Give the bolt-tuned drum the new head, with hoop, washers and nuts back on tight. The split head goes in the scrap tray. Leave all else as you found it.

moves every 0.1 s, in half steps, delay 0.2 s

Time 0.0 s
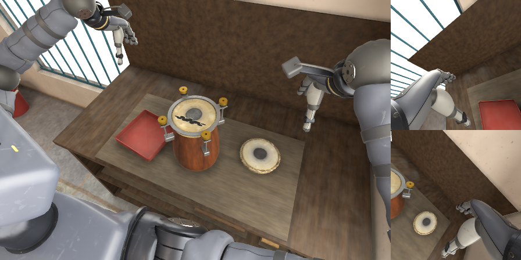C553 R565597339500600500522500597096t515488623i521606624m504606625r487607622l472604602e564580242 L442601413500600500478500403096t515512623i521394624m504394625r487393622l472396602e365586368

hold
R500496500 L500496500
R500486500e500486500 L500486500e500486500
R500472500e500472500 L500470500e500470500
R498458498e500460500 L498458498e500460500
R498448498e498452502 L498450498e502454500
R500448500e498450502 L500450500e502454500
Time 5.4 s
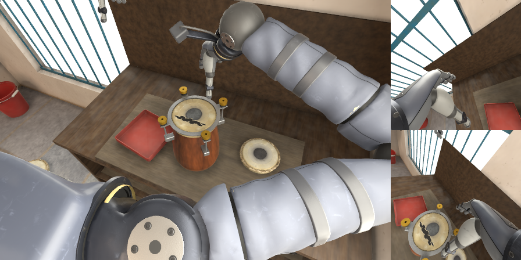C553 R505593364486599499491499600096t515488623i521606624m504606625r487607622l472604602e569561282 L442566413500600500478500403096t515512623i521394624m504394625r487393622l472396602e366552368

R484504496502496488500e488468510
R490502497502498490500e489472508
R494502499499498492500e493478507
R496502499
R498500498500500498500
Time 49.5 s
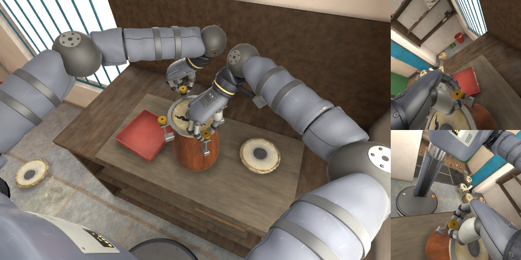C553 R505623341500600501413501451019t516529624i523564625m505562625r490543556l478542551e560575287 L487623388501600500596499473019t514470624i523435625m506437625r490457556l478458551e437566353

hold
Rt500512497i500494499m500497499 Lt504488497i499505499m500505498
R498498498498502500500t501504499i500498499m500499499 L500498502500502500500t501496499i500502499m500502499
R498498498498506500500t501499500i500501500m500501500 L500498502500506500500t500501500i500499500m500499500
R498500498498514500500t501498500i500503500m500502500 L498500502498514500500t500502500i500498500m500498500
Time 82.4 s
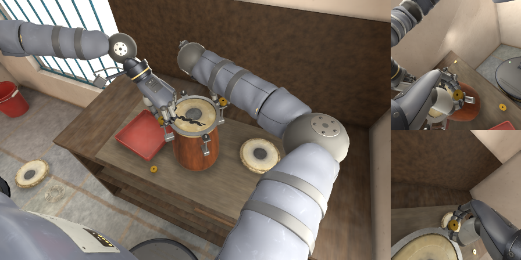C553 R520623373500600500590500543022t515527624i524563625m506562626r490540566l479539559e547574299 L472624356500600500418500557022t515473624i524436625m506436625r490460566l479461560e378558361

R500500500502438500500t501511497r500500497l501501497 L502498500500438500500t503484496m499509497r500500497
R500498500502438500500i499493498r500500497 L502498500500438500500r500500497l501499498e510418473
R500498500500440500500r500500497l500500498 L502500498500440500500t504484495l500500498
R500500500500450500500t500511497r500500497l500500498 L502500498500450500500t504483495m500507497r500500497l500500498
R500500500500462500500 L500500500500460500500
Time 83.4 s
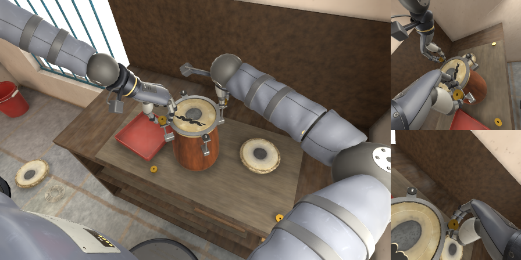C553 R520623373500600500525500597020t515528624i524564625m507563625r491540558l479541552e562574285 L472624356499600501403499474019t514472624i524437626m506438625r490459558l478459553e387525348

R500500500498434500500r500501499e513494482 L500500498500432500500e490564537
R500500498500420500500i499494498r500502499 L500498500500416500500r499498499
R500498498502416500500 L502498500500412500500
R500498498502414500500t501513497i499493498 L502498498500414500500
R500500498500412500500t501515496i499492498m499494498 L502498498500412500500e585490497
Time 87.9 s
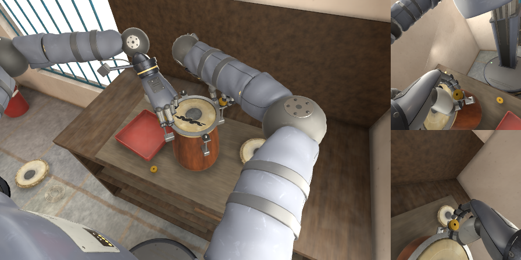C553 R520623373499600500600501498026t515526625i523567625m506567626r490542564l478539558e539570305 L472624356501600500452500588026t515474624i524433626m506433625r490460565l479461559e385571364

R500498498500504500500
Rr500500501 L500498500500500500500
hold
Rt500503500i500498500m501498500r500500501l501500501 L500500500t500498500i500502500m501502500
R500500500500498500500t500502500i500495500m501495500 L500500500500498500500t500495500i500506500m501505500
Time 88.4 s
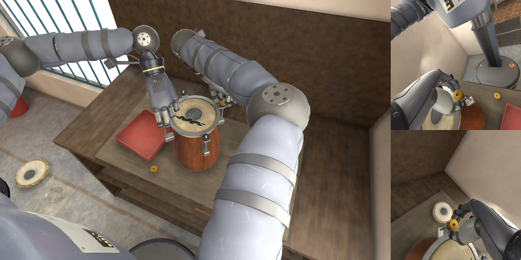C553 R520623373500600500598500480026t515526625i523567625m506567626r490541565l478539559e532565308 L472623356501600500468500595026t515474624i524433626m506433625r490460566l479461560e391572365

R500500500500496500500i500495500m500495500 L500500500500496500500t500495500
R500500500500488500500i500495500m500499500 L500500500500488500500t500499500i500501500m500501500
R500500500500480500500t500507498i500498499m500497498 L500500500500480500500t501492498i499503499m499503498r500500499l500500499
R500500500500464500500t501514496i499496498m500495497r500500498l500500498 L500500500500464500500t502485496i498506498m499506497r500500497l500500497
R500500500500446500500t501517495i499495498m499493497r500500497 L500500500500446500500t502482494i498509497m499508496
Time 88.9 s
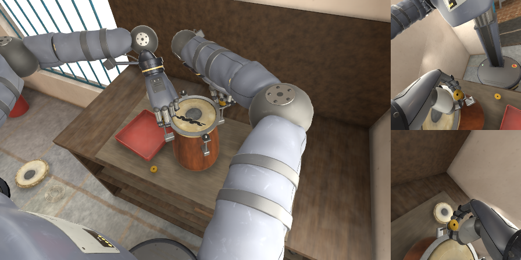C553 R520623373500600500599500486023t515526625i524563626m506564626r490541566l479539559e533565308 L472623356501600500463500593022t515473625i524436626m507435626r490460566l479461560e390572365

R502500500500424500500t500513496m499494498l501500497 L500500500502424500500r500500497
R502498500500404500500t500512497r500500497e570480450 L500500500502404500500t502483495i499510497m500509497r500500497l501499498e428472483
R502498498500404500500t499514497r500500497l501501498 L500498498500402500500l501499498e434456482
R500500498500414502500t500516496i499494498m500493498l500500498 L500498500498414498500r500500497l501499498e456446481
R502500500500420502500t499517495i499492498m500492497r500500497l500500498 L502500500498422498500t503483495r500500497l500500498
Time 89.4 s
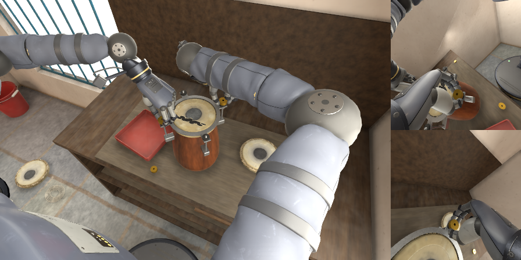C553 R520623373500600500588500548020t516529624i524564625m506563625r490540562l479539556e545562300 L472624356499600501414499552019t514470624i524436626m506436625r490460562l479460556e377569363

R502498500502426502500l500500498e548502453 L502500500500426500500
R502500500502430500500r500501497l500501498 L500500500500428502500r500499497l500500498e497468493
R502500500500430500500l500501498 L500500498500430502500e500498502
R500500500500428502500 L500500500500426500500
R500500500500424502500r499501498l500501499e525508469 L500500500500422500500t504483495m500508497r500499499l500499499
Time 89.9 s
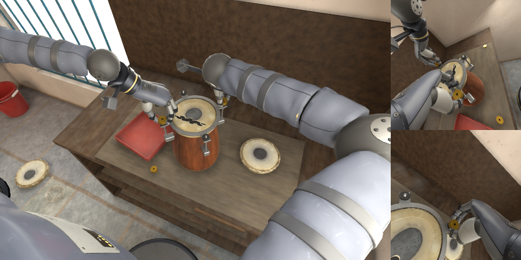C553 R520623373501600500536500593019t516529624i524563625m506564625r491541558l479540553e559561287 L472623356499600500401499485019t514470624i525437625m506437625r490459558l479460553e370557359

R502500500500422502500 L502500500500420500500t504484495m500507497l500499499
R502500500502422500500 L502500500500420500500r500499499l500499499
R502500500502424500500 L502500500500422500500t504482495r499499499
R500498500500424500500 L502500500500422500500e575486510
R502500500500418500500e488558523 L502500500500416500500r500499499
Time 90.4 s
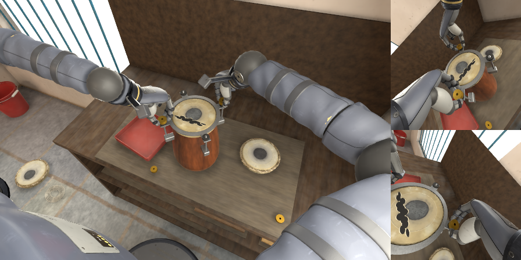C553 R520623373500600500468500595019t516529624i524563625m506564625r490542556l478541552e565565280 L472623356500600500434500425019t514471624i525437625m506437625r490458556l478458551e378558361

R502500500500410500500 L502500500500410502500
R502500500500402500500 L502500500500404502500e599500499
R500500500500394500500 L502500500500396502500e603480489
R500500500500396500500 L500500500500396502500e597450474
R500500500500408500500 L500500500500408502500e582442466
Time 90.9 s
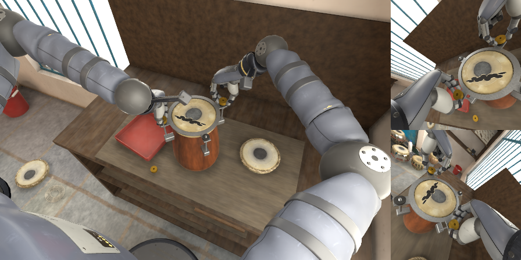C553 R520623373500600500409500542019t516530624i524564626m506564625r490542556l478541552e560577287 L472623356500600500508500400019t514471624i525437625m506437625r490457556l478458551e400556363

R498498500500436500500t498516495r500501499l500501499 L500498500500434502500e555456472
R498498500500468498500 L500498500498468500500
L500498500498490500500
hold
L502500500
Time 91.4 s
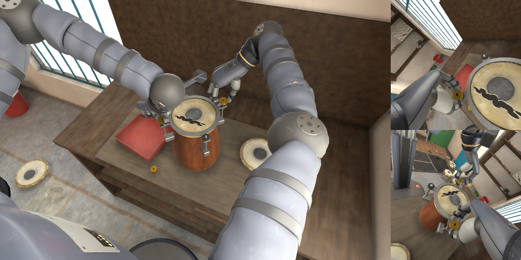C553 R520623373499600500401499485019t514529624i524563625m506564625r490543556l478542551e542577303 L472623356500600500562500421019t514471624i525437625m506437625r490457556l478458551e417546357

Lt505482495i497510497m500507498
R500500500500502500500t500508498i499496499m500495498 Lt503491498i499505499m500504499
R500500500500504500500t500501500i500501500m500499500 L500500500500504500500t500501500i501500500m500501500
R500500500500510500500t500499500i500502500m500502500 L500500500500510500500t500502500i501499500m500499500
R500500500500518500500t500498500i500503500m500503500 L502500500500518500500t500502500i500497500m500497500
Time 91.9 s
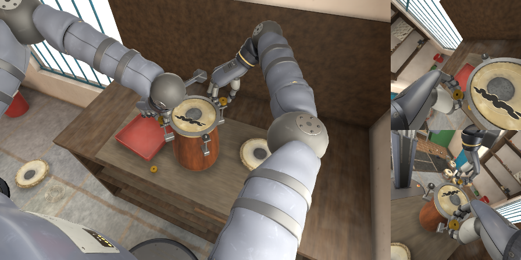C553 R520623373500600500401500486020t514529624i524563625m506564625r490543556l478542551e542577303 L472623356500600500562500421020t514471624i524436626m506436625r490457556l478458551e417546357

R502500500500532500500 L502500500500532500500t500502500
R502500500500550500500t500499500 L500500500500550500500e469486501
R500500500500570500500i500501500m500501500 L498500500500570500500
R500500500500590500500e571492432 L498498498500588500500
R498500500500598500500 L498498498500596500500
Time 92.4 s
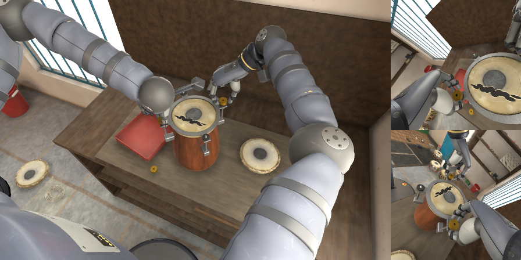C553 R520623374500600500401500510026t514526625i524567626m506567626r490543556l478542551e550578297 L472623356500600500541500409026t514474625i525434626m506433625r490457556l478458551e413544357

R498500500500592500500r500499502l500499501e547462442 L498500500500592500500i500499500r500501501l500501501e412500507
R498500500502584500500 L498500502500584500500t500499500r500501502l500500502
R500498500502580502500t501500500r500499504l500499503 L498500500500580500500i499499500r500503503l500500503
R500500500500578502500l500500503 L498500500500578500500t501499500r500501505l500501503e422512496
R498500500500578502500r500499503l500499503e491444503 L500500500500576500500l500501503
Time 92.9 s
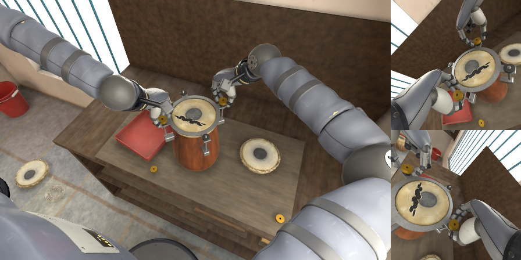C553 R520623373501600500444500583027t514526625i524567626m506568626r490542557l478541552e564572282 L472623356499600500455500411027t514475625i525433626m506433625r490458557l478459552e393544359

R498498502500576500500r500500502l501498505 L500500502498574500500r500501503e443498489
R500498502500574500500r500500502 L498500500498572500500r500501503l501502503e459490488
R500500500500572500500r500500502 L498500500500572500500m500499500r500501503l501501503
R500500500500568500500r500500502l501500502e471480530 L502500500500568500500l501501503
R502500500500564500500r500500502 L502500502500562498500r500500502e484518502
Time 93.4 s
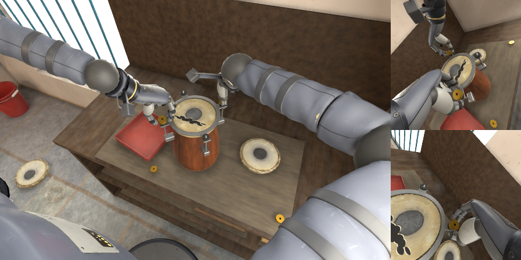C553 R520623373500600500510500600027t515526625i524567626m506568626r490541562l478539558e562560282 L472623355499600500409499459026t515474625i524432626m506433625r490460563l478461557e377544357

R500498502500562500500r500500502 L502498502500560498500e480556513
R500500502500562500500r500500502 L500500502500562500500r500499501e483584522
R498500502500570500500t500501500 L498500500500572500500e494600523
R500502500500580500500r500499501 L498500500500580500500e513602522
R500502500498590500500r500499501 L500502500500590500500
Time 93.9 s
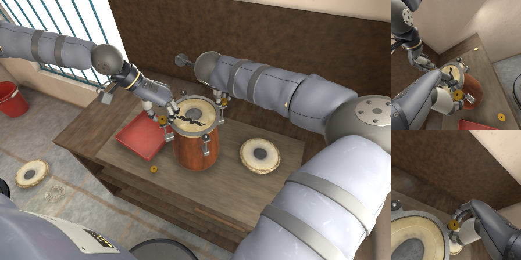C553 R520623374500600500564500577027t515526625i524567626m506568626r490541565l479539559e554556291 L472623356499600501401499516027t515474625i524432626m506432625r490460565l479461559e372554359

R500500500498600500500 L500502500500602500500
R500500500500600500500e425518553 L502500498500602500500
R500502500500590500500 L502500498500592500500
R500500498500568500500 L500498498500568500500
R498500498500534500500 L500500498500534500500
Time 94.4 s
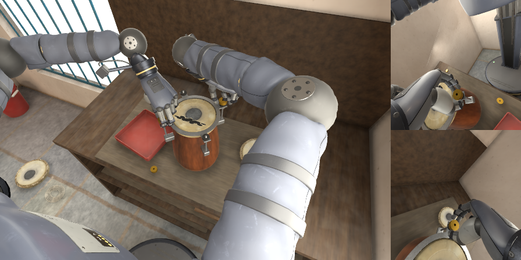C553 R520623374500600500600500503027t514526625i524567626m506568626r490540566l479539559e538559304 L472623356500600500447500585027t515474625i524432626m506432625r490460566l479461559e383572364

L500500500500510500500
R498498498500500500500
hold
R500500500500498500500t501506500i500495500m501495500 L500500500502498500500t500494500i500507500m500505500
R502500502500496500500 L500500500502496500500
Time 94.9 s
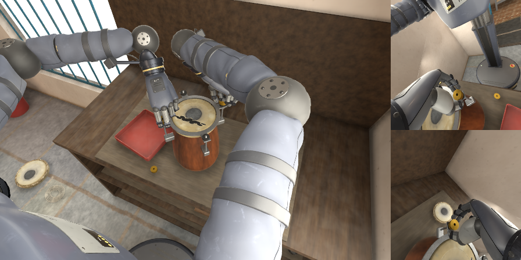C553 R520623373500600500598500480026t514526625i524567626m506568626r490540566l479539559e531562308 L472623356500600500468500595027t515474625i524432626m506432625r490460566l479461559e391573365

R502500500500490500500t500503500i500494500m500494500 L500500500500490500500t500499500i500507500m500505500
R500500500500484500500t501505498i500498499m500498499 L500500500500484500500t500495499i499504499m500502499
R500500500500470500500t501512496i499495498m499496497r500500498l500500499 L500500500500470500500t501488497i499506498m500504498r500500499l500500499
R500500502500452500500t501519494i498492497m500494496r500500497l500500497e534480479 L500500502500452500500t502481494i498508497m500506497r500500497l500500497e457490493
R500500500500430500500t501520494i498491497m500493497 L500500500500430500500t502480494i498509497m500508497l501500497
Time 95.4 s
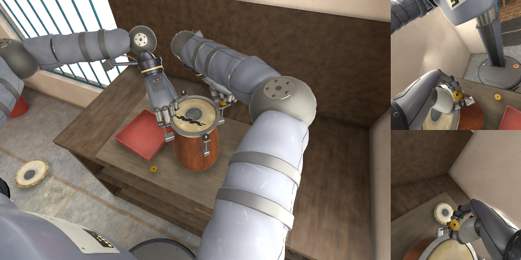C553 R520623373500600500599500490021t515528625i524564626m506564626r490540566l479539559e532561307 L472623355500600501459500591021t515473625i524437626m506436626r490460566l479461559e389573365

R502498500500410500500r500500497l501500497 L500500500500408500500r500500497e427476485
R502498500500402500500t502518495r500500497l501501498e571480444 L500498500500402500500i498510497r500500497l501499498
R502498500500410500500m500492497l501501498 L502498500500410500500t503482495l500500498
R502498500500420502500r500500497l500500498 L502500500500418498500m499509496r500500497l500500498e466452485
R502498500500424502500 L500498500500424498500r499500497l500500498
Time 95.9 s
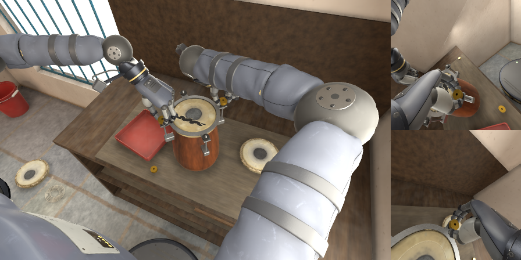C553 R520623373500600500581500559020t516530624i524564625m506564625r490540561l479540555e546557298 L472623356499600501409499541019t514470624i524437626m507435626r491460561l479460555e374568362

R502498500502428500500t500515496i499492498m500494498r500501497l500500498 L500500500500428500500
R500498502502430500500t500517495m500493498l500501498e536506461 L500500500500430502500e502486498
R500500502500430500500t499518494i499491497m500493497 L500500502500428500500m500508497r500499498l500499498
R500500502500428502500r499501499l500501499e525502469 L500500502500426500500
R502498502500426502500l500501499 L502498502500424500500
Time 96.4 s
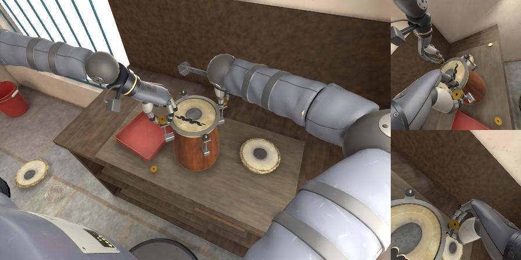C553 R520623373500600500526500597019t516530625i524564625m506564625r490541557l479540552e559558286 L472623355499600500403499475019t515470625i524437626m506436625r490460558l479460553e370558359

R502498500500424500500 L502498502500422500500
R500498502500426500500i498492498r500501499 L500500502500424498500r500498499l500499499
R500498502502426500500 L500500502500424500500
R500498502502422500500e500580512 L500498502500422500500
R500498502500414500500 L500500502500416500500
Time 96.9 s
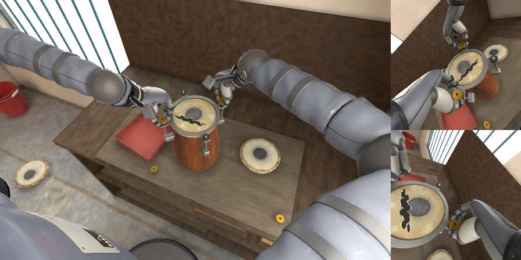C553 R520623373500600499460501592019t515530624i524564625m506564625r490542556l478542551e564563281 L472623355500600500441500420019t515471625i524437626m506436625r490458556l478459551e380558362

R500500502498408502500 L500500502500408500500e593492500
R500500502498400500500 L500500502500400502500e601480491
R500498502500394500500 L500500500500396502500e603450475
R498498502500402500500 L500500500500402502500e588440469
R498498500498418500500 L498498500500418500500e563452471
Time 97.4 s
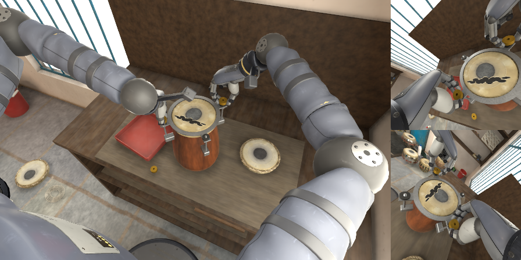C553 R520623373501600500406500533019t516530624i524564626m506564625r490542556l478542551e558577289 L472623355500600499519499402019t515471625i524437626m506436625r490457556l478459550e403556363

R496498499498450500500i498490497r500501500 L498498500500452500500
hold
hold
hold
R498498500498502498500t499508498i499495499m500496499 L498498500500504500500t501491498i499505499m500504499
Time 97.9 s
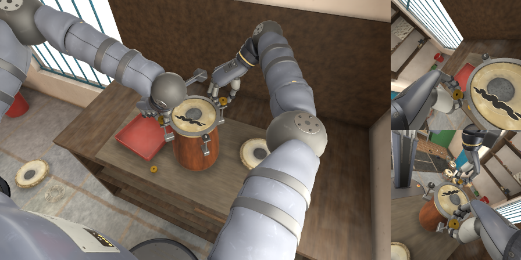C553 R520623374499600501401500485019t516530624i524565626m506564625r490543556l478542551e542577303 L472623356500600500563500422019t515471625i524437626m506436625r490457556l478459550e417547357

R498498500498506500500t501500500i500501500m500499500 L498498500500506500500t500501500i500501500m500501500
R498498500500514500500t500499500i500502500m500502500 L500500500500514500500t500501500i500499500m500498500
R498500498500524500500t500498500i500503500m500503500 L500500500500524500500t500502500i500497500m500497500
R498500498500540500500 L500500500500540500500t500503500i500496500m500496500
R500500498500558500500m500501500 L498500500500558500500e461486504
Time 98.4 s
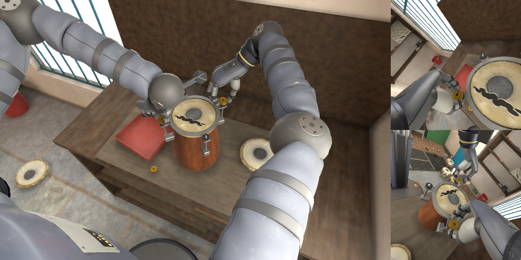C553 R520623374500600500400500492023t516528625i524566626m506565625r490543556l478542551e543577302 L472623356500600500556500417023t515473625i524436626m506435625r490457556l478459550e416547357

R500498498500582500500 L498500500500582500500m500500499
R498498498500600500500 L498498498500598500500i500498500m500501500r500501502l500501501e420490508
R496498497500598500500e559470434 L498498498500598500500t500499499i500499499m500501500r500501504l501502505
R496498497502588500500r500499502l500499501 L498498498500588498500i500500499r500502507l500501504
R498500500502582500500r500498503e524448465 L498500502500582498500t500498500r500501506l501502504
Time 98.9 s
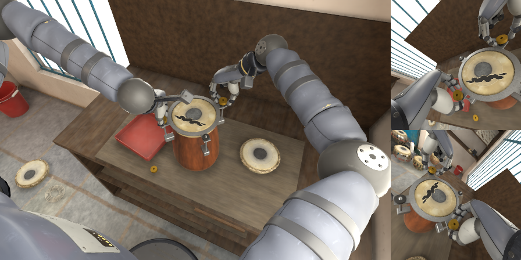C553 R520623373501600500418501557026t516527625i524568626m506567625r490543556l478542551e559577288 L472623356499600500492500400029t515476625i524432626m506433625r490458557l478459551e404544359

R500502500500580502500l500499501 L498500502500578500500t500499500i500501500l500501504
R500500502500578502500l500500502 L500498502500576500500r500500502l501500504e428510493
R498498500500576502500r500500502e487448508 L500500500498576500500r500500502
R498498500500574500500t499500500l501499504 L500500500498574500500r500500502l500500502e451492487
R500498500500572500500r500500502 L498500500500572500500
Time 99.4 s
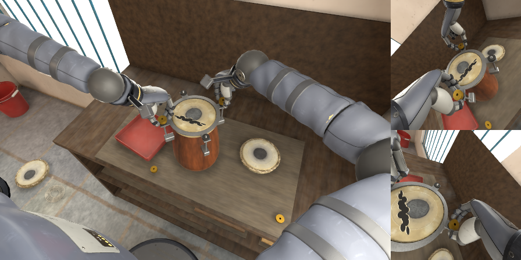C553 R520623373500600500477500597026t516527625i524568626m506567625r490541559l478541553e565565280 L472623355499600500427499432026t515474624i524433625m506433625r490459564l479461558e382546359

R502500500500570500500r500500502 L500500500500570500500
R502500500500568500500r500500502l500500501 L502500502500566500500
R500500502500564500500i499499500r500500502l500500501e466486535 L502500502500562498500e482538509
R500500502500562500500r500500502l500500502 L500500500500562498500e481570517
R498500502500568500500t500499500r500500502 L498500500500568500500e491592521
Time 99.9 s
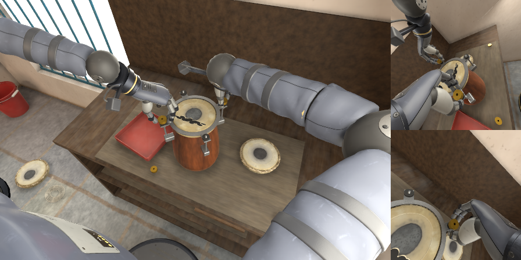C553 R520623373500600500540500592026t515527624i524568626m506567625r490541562l478540557e559558286 L472623356499600501401499488026t515474624i524433626m506433625r490459565l478461560e374546357

R498500502500576500500 L498500500500576500500e507602521
R500500500500582500500 L500500500500584500500e527590520
R502500500498594500500r500499501l501500501 L500502500500594500500
R500502500498602500500 L502500500500602500500
R498502500500596500500e428524550 L502500500500598500500e579516512
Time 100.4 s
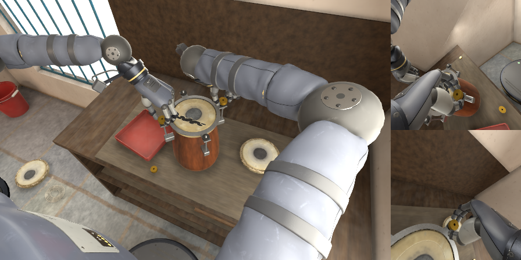C553 R520623373500600500589500546027t515526625i523567626m506567625r490541565l478539558e547556297 L472623356500600501415499553026t515474624i524433625m506433625r490459565l478461560e374568362

R498502500500580500500 L500500500500582500500
R500498498500546500500 L500500498500548500500
R500498498500516500500
R500498498r500500501
L500498500502500500500
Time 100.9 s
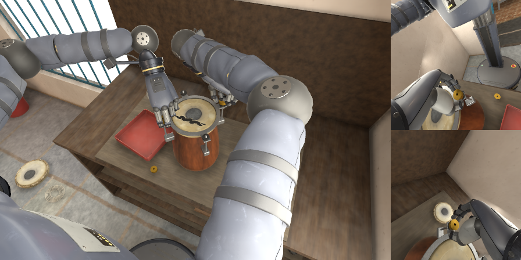C553 R520623373500600500598500481027t515526625i523567626m506567625r490540565l479539559e532562308 L472623356500600500467500594026t515474624i524433625m506433625r490459565l478461560e391574365

Rt500505500i500494500m500496500 L500500500t500496500i500505500m500504500
R500500500500496500500t500506500m500495500 L500500500500498500500t500495500m500505500
R500500500500492500500i500493500m500495500 L500500500500492500500t500498500i500506500m500505500
R500500500500486500500t500503499i500496499m500499500 L500500500500486500500i500502500m500501500
R500500500500478500500t501509497i499494497m500497498r500500499l500500499 L500500500500476500500t500492498i499504499m500503499l501500499
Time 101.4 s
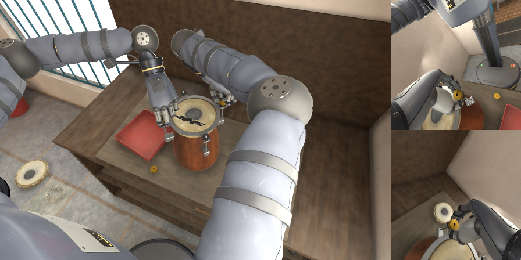C553 R520623373500600500599500483022t515528625i524564626m506564626r490540566l479539559e532562308 L472623356500600500466500594022t515473625i524435626m506436626r490459565l478461560e391573365

R500502500500460500500t501516495i499491496m500494497r500500497l500500497 L500500500500458500500t501484495i498506497m500505497r500500497l501500497e462494496
R500500500500440500500t502519494i498489497m500493497 L500500500500440500500t502481494i498509497m500508496
R500498500500416500500r500500497e559474458 L498500500500418500500t503482495e431480485
R500498500500402500500r500500497l501500498 L500498498500402500500i499510497r500500497l501499497
R500498500500406500500r500500497l501501498 L500498498500406498500e440450481
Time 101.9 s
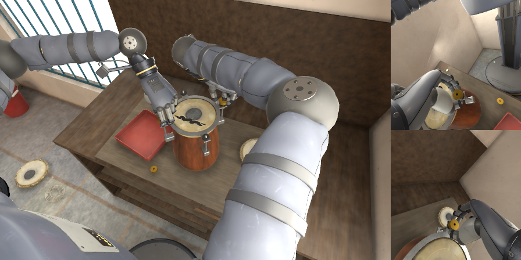C553 R520623373500600500598500520019t515529624i524563626m506563625r490540564l479539557e538559304 L472623356500600500433499575019t514471624i524436625m506437625r490460563l479461557e383573364

R500500500500416502500r500500497l501501498e558494448 L500500500500416498500r500500497
R500500500500422502500r500500497l500500498 L500498500500422500500t504482495r500500497l500500498
R500500500500426500500 L500498500500424500500
R498500500500428500500i499489496r500501497l500500498 L500500498500428500500e496486497
R498500500500428502500 L500500498500428500500r499499498l500499498e510504503
